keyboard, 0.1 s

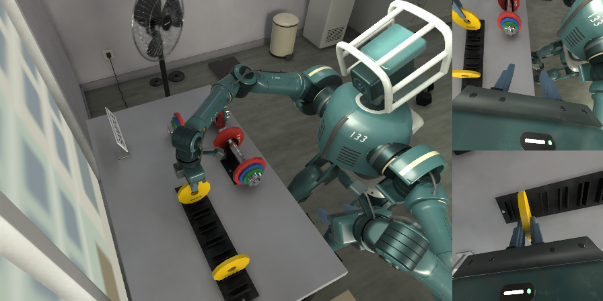R -97 770 527, 0 100 0, 44 0 -90, 12. L 251 608 345, -15 71 69, 98 0 21, 52. Base. Camera 1732, 0 75 66, 100 -1 0

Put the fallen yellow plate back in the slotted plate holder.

R> w1 x12
